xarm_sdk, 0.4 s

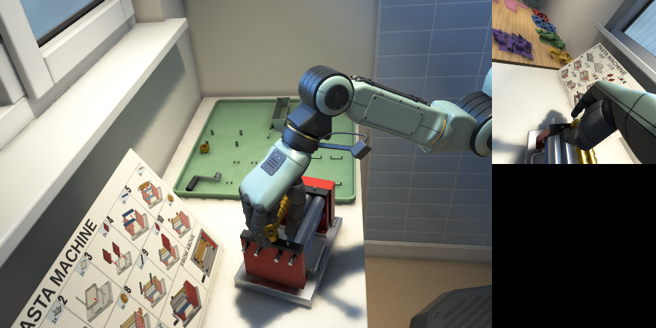R 251 604 157, 0 0 -100, 6 100 0, 15, tips 22 32 148, 20 81 150, 8 52 89, -14 48 80. Base. Camera -211 913 720, 70 -40 -59, -56 -82 -11
arm.set_servo_cartesian([250.9, 603.9, 157.2, 179.8, 0.2, 176.5])
arm.set_gripper_position(112)
arm.move_thumb(21.6, 32.4, 148.3)
arm.move_index(20.5, 81.4, 149.7)
arm.move_middle(8.3, 52.1, 89.3)
arm.move_ring(-13.6, 48.4, 79.7)
base.move(0.0, 0.0, 0.0)

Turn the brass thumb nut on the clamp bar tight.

arm.set_servo_cartesian([271.3, 598.4, 157.4, 179.8, 0.1, 176.5])
arm.set_gripper_position(120)
arm.move_thumb(19.6, 31.4, 148.3)
arm.move_index(19.8, 80.3, 149.3)
arm.move_ring(-13.6, 48.4, 79.8)
